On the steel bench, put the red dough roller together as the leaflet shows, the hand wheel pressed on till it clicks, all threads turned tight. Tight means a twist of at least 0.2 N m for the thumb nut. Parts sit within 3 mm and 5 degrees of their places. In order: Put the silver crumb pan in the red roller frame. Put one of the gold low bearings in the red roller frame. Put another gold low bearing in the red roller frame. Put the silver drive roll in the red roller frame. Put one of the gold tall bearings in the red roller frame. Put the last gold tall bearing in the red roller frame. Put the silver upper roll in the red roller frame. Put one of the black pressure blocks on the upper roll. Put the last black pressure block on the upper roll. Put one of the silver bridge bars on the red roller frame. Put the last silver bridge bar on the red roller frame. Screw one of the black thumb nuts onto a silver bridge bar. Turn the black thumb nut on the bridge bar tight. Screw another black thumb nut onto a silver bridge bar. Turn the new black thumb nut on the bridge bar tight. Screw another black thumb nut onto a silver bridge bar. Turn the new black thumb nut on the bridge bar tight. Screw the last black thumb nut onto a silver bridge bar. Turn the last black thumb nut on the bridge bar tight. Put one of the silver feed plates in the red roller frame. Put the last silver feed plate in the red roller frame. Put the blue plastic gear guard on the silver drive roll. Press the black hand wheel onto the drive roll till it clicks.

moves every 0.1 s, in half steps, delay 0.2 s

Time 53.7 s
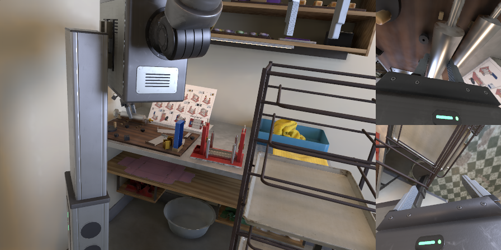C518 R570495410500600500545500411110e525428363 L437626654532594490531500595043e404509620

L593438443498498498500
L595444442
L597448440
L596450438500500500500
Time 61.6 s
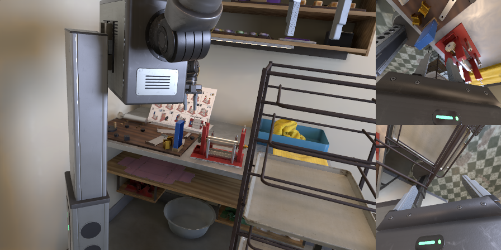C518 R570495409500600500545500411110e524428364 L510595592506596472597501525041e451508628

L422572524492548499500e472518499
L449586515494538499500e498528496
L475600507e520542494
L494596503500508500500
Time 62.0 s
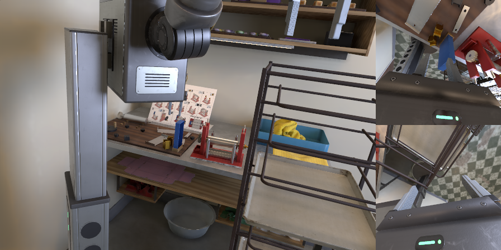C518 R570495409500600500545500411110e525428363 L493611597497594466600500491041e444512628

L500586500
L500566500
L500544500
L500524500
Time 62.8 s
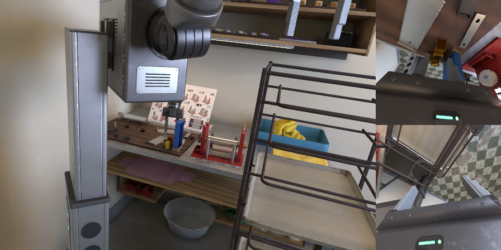C518 R570495409500600500545500411110e525428363 L493629598496594466599500490041e450522626

hold
L500520498
L500538496
L500544496
L502536498500500498500
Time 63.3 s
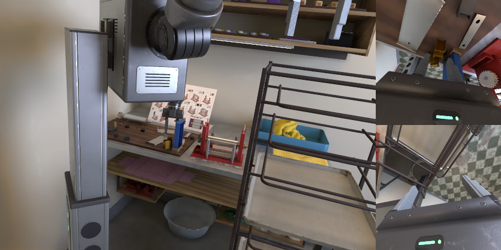C518 R570495409500600500545500411110e525428363 L493633597496594466599500490041e451525625

L500522500
hold
hold
L500500500500500500460
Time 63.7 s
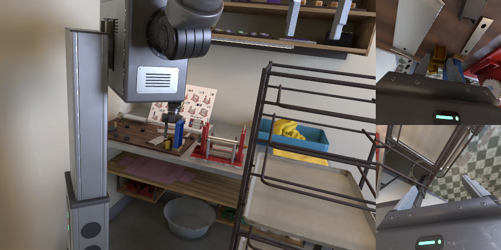C518 R570495409500600500545500411110e525428363 L493638597497594466599500490041e453528625

hold
hold
hold
hold
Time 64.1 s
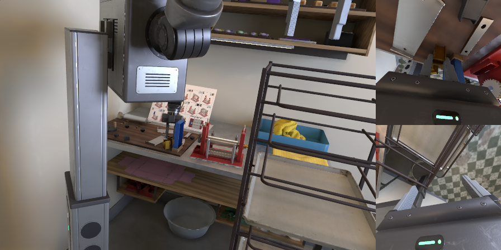C518 R570495409500600500545500411110e525428363 L493638597497594466599500490027e453528625

hold
L500476500
L500448500
L500416500
L500396498
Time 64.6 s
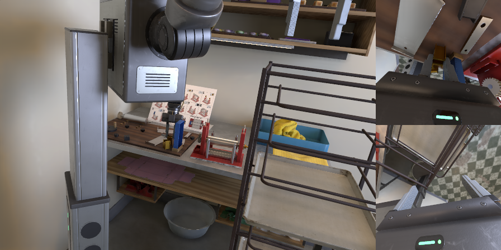C518 R570495410500600500545500411110e525428363 L493634597497594466599500490027e451525625

L500386498e473436515
L504382498500502500500
L512386495500506502500
L523388492498508502500
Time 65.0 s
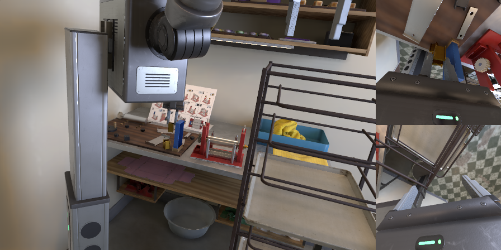C518 R570495409500600500545500411110e525428363 L494609597497594467599499489027e444513628

L543396488498508500500
L559406482500508500500
L578424474500508500500
Re500498500 L593442469500508502500e597458488
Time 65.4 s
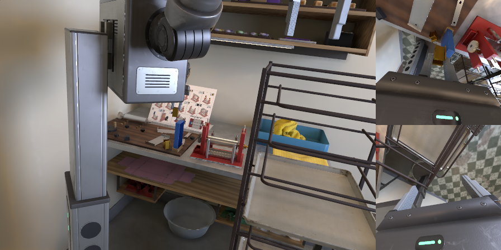C518 R570495410500600500545500411110e525428363 L502590594495594467599500484027e448505629

L601466468500506502500e610464479
L607484467500506500500e612476473
L601504468500506500500e606498470
L594518471500506498500e597508466
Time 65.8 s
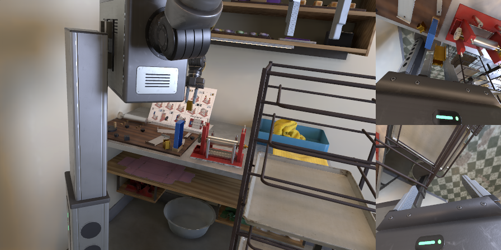C518 R570495409500600500545500411110e525428363 L520584589493594467598501480027e468499625

Re500502500 L578530476500506498500
L560536480500506498500e565520469
L535544489e544522480
L516538496
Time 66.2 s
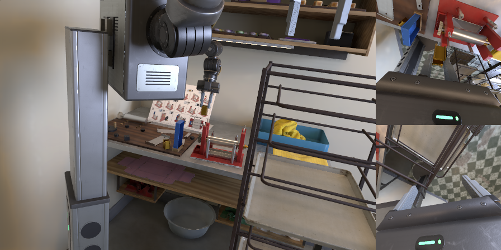C518 R570495409500600500545500411110e525428363 L537590584491594467597500475027e485502619

L500534500500500500500
L498520500
hold
L498502500
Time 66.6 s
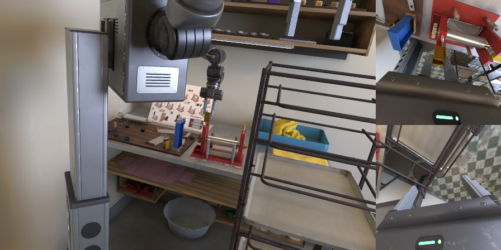C518 R570495410500600500545500411110e525428363 L538596584491594467597500475027e489505617

hold
hold
L500498500
hold
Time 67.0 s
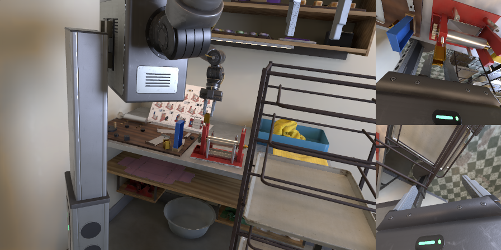C518 R570495409500600500545500411110e525428363 L538597584491594467597500475027e489506617

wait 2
L500508500
L500518500
L498522500
L500524500
L500536500
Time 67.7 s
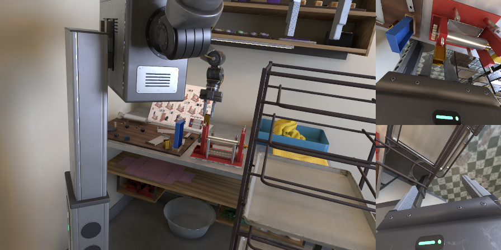C518 R570495409500600500545500411110e525428363 L538599584491594467597500475027e489508616

L500552500
L500564500
L500564500
L498550502
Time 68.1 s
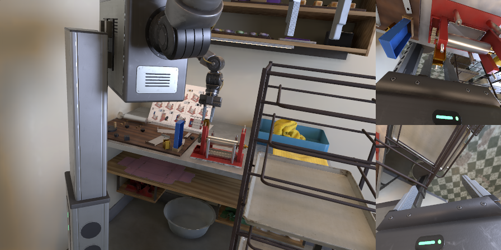C518 R570495409500600500545500411110e525428363 L538607583491594467597500475027e491514615

L500532500
L500514500
hold
hold
